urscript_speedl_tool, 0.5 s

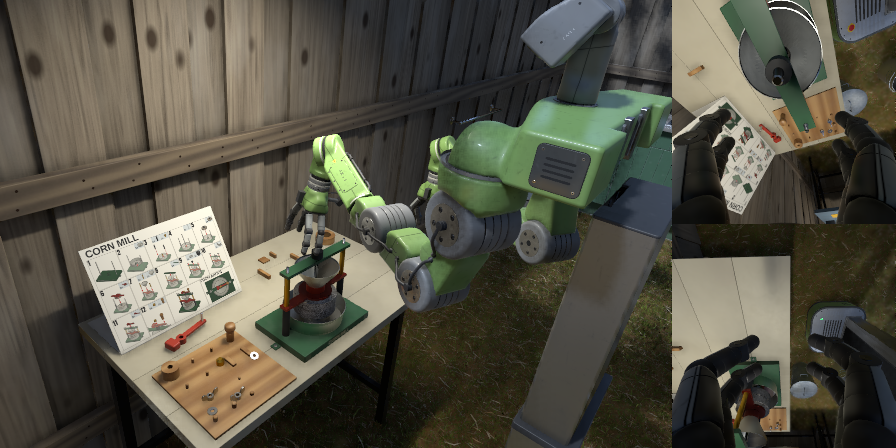R 341 681 1346, -9 99 -11, 76 0 -65, 53, tips 18 -35 146, 18 35 146, -18 35 146, -18 -35 146. L -47 627 1118, -23 97 -11, 39 -1 -92, 117, tips 19 65 147, 18 -68 147, -18 -68 147, -18 68 147. Base. Camera 932, 3 46 89, 100 -7 0

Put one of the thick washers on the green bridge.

speedl(in_tool([-0.001, 0.000, 0.000, 0.00, 0.00, 0.00]), a=5) # right
rq_move(146) # right
set_thumb([0.000, 0.000, 0.000]) # right
set_index([0.000, 0.000, 0.000]) # right
set_middle([0.000, 0.000, 0.000]) # right
set_ring([0.000, 0.000, 0.000]) # right
speedl(in_tool([-0.162, 0.092, 0.126, -0.10, 0.03, -0.47]), a=5) # left
rq_move(81) # left
set_thumb([0.000, -0.016, -0.001]) # left
set_index([0.000, 0.035, -0.001]) # left
set_middle([0.000, 0.035, -0.001]) # left
set_ring([0.000, -0.036, -0.001]) # left
set_base([0.000, 0.000, 0.000])
